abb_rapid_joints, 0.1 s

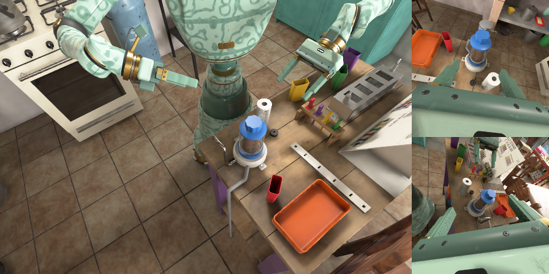R joints 49 54 -43 109 -86 73 63, 440 -137 285, 4 87 -49, 73 31 61, 110. L joints 26 59 -34 126 -121 53 -28, 433 155 214, 43 -70 -56, -86 -52 -1, 82. Torso joints 392. Base. Camera 877 -78 682, -55 -4 -83, 7 99 -10
T_ROB_R: MoveAbsJ [49.0,54.4,-42.9,109.1,-86.4,73.3,62.8], vmax, fine, tool0;
T_ROB_R: g_MoveTo 110.0;
T_ROB_L: MoveAbsJ [25.6,58.5,-33.6,126.5,-121.5,52.9,-28.1], vmax, fine, tool0;
T_ROB_L: g_MoveTo 82.0;
Set_torso [391.9];
Set_base [0.0,0.0,0.0];

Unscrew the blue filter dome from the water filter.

T_ROB_R: MoveAbsJ [63.8,44.3,-55.2,103.6,-100.0,83.3,90.6], vmax, fine, tool0;
T_ROB_L: MoveAbsJ [25.6,58.7,-33.4,126.7,-121.3,52.9,-28.1], vmax, fine, tool0;
Set_torso [390.5];
Set_base [0.1,0.0,0.0];
